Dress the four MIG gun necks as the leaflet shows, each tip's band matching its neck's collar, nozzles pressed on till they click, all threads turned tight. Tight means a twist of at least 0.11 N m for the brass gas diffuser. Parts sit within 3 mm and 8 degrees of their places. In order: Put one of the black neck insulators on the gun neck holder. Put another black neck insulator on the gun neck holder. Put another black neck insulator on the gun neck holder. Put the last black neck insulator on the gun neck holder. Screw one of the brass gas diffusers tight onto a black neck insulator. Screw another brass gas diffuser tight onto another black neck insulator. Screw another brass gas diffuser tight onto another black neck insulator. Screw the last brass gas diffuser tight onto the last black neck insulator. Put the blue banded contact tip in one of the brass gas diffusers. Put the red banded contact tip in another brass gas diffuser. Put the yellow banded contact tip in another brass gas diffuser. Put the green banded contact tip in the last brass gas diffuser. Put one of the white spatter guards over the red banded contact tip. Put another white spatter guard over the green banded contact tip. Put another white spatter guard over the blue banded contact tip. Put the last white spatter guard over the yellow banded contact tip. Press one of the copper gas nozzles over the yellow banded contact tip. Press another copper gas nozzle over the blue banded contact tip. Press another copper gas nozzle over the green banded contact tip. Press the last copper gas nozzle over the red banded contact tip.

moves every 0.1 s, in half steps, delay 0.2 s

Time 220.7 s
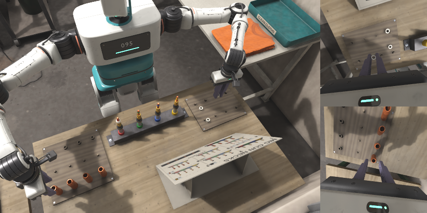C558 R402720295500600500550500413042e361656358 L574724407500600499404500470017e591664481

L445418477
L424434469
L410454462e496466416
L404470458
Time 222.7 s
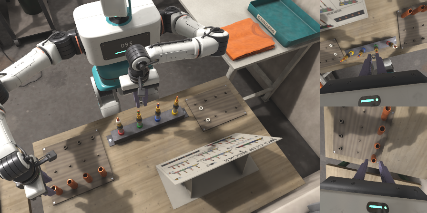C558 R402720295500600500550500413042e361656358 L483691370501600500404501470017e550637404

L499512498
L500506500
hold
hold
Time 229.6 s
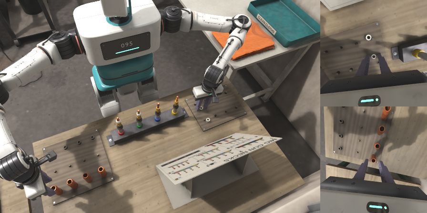C558 R402720295500600500550500413042e361656357 L556742398500600500405500470032e592668463

hold
L500500500500500500468
hold
hold
hold
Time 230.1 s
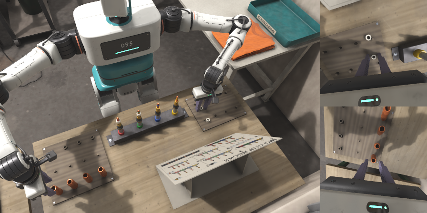C558 R402720295500600500550500413042e361656357 L556743398500600500405500470032e592668464

hold
hold
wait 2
L500488500
L500470500
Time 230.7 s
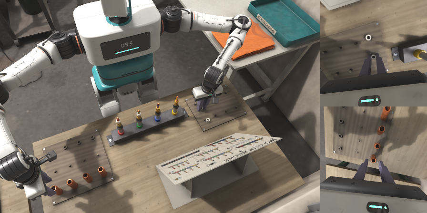C558 R402720295500600500550500413042e361656357 L556743398500600500405500470017e592668464

L500450500
L500432500
L498414501
L497402499
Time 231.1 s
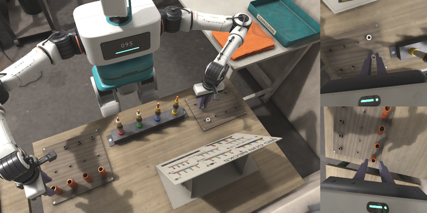C558 R402720295500600500550500413042e361656357 L556735398500600500405500470017e592666464

L491400495e498466481
L481402493e496460473
L461408487e492460453
L444420479e488466435
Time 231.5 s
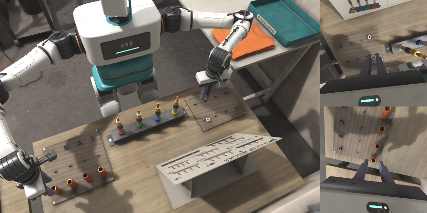C558 R402720295500600500550500413042e361656357 L554714398500600500405500470017e592661462

L428440472e482466422
L414458467e475466417
L407472466e467468414
L404480465e462472416
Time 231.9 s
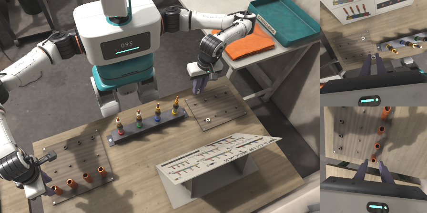C558 R402720295500600500550500413042e361656357 L541698393500600500405501470017e589652449

L404484465e453472418
L406486464e449474422
L411490464e445476428
L417492468
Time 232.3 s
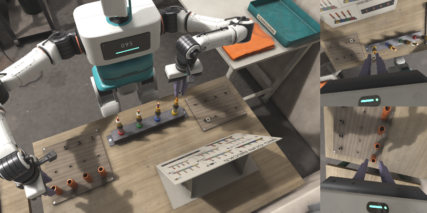C558 R402720295500600500550500413042e361656357 L520693385501600500405501470017e580645430

L434496475
L452502482
L473510490
L489514496
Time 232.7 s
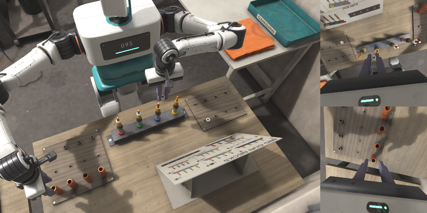C558 R402720295500600500550500413042e361656357 L504692379501600500405501470017e568641416

L497510499
L499504498
L500502500
hold
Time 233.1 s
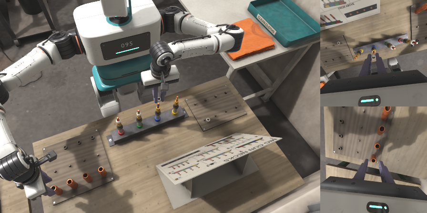C558 R402720295500600500550500413042e361656357 L501694378500600500405500470017e566642414

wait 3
L500508500
L499516498
L499520498
L500522500
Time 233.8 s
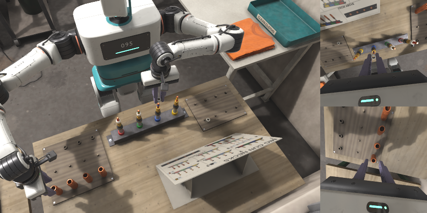C558 R402720295500600500550500413042e361656357 L501695378500600500405500470017e566642414

L500520500
L500520500
L500524500
L500528500e505508502
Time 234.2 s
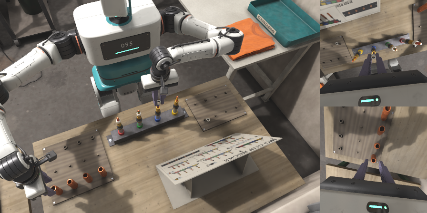C558 R402720295500600500550500413042e361656357 L501700378500600500405500470017e566645413

L500528500
L500524500
L500520500
L500514500
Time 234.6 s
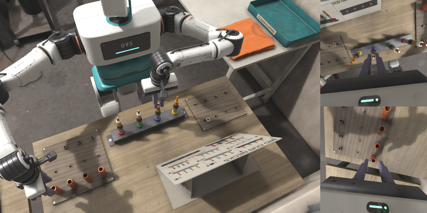C558 R402720295500600500550500413042e361656357 L501705378500600500405500470017e567647413

hold
L500504500
hold
hold
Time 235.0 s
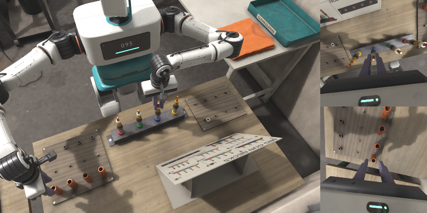C558 R402720295500600500550500413042e361656357 L501708378500600500405500470017e567648413

L500504500500500500512
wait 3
L500500500
hold
L500490500
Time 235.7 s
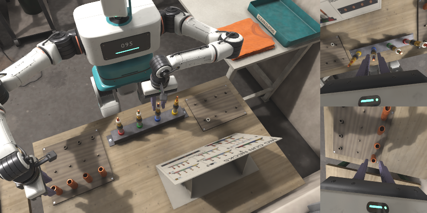C558 R402720295500600500550500413042e361656357 L501709378500600500405500470029e567649413

L500474500
L500454500
L504434500
L522424501500492500503e502458519
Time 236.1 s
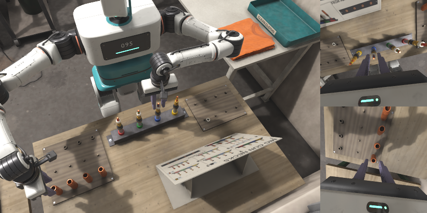C558 R402720295500600500550500413042e361656357 L501705378500600500405500470029e567647413

L548426504500478500500
L573452506500468500500
L591496507500464500500
L599528505502464499500
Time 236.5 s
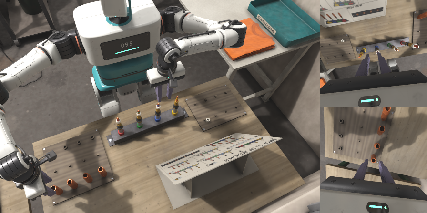C558 R402720295500600500550500413042e361656357 L508689378500600499408500460032e569640417

L599544505502464499500
L596550507500464500500e542528562
L593552506499464498500
L593554506499466498500
